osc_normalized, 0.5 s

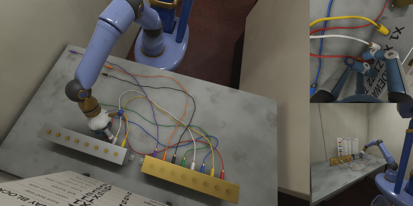R 673 -7 47, 35 29 -89, 94 -10 33, 20, tips 0 28 101, 11 4 130, -14 3 131. Base. Camera 701 199 676, -34 -9 -94, -30 96 2

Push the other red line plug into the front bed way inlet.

[0.037, -0.006, -0.004, -0.001, -0.072, -0.024, 0.93, 0.000, 0.000, 0.000, 0.000, 0.000, 0.000, 0.000, 0.000, 0.000, 0.000, 0.000, 0.000]
